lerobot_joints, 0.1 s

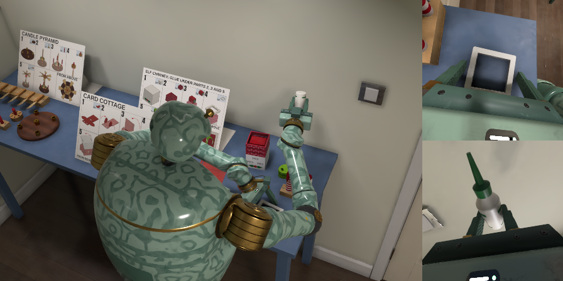R joints 51 15 -46 83 -16 -31 69, 708 -58 317, 94 32 7, -32 95 0, 37. L joints 66 13 -99 86 -122 44 -26, 401 -104 20, 2 -59 -81, -100 -2 0, 110. Torso joints 362. Base. Camera -506 -599 1375, 57 45 -69, 58 -81 -6
{"right_j1.pos": 51.5, "right_j2.pos": 15.0, "right_j3.pos": -45.6, "right_j4.pos": 82.6, "right_j5.pos": -15.7, "right_j6.pos": -30.6, "right_j7.pos": 68.6, "right_grip.pos": 33, "left_j1.pos": 66.2, "left_j2.pos": 12.6, "left_j3.pos": -99.4, "left_j4.pos": 85.6, "left_j5.pos": -122.3, "left_j6.pos": 44.5, "left_j7.pos": -25.5, "left_grip.pos": 100, "t1.pos": 362.0, "forward.pos": 0.0, "left.pos": 0.0, "turn_left.pos": 0.0}

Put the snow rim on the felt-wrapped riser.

{"right_j1.pos": 51.5, "right_j2.pos": 15.0, "right_j3.pos": -45.6, "right_j4.pos": 82.7, "right_j5.pos": -15.8, "right_j6.pos": -30.6, "right_j7.pos": 68.6, "right_grip.pos": 28, "left_j1.pos": 66.2, "left_j2.pos": 12.7, "left_j3.pos": -99.4, "left_j4.pos": 85.9, "left_j5.pos": -122.3, "left_j6.pos": 44.6, "left_j7.pos": -25.4, "left_grip.pos": 80, "t1.pos": 362.0, "forward.pos": 0.0, "left.pos": 0.0, "turn_left.pos": 0.0}
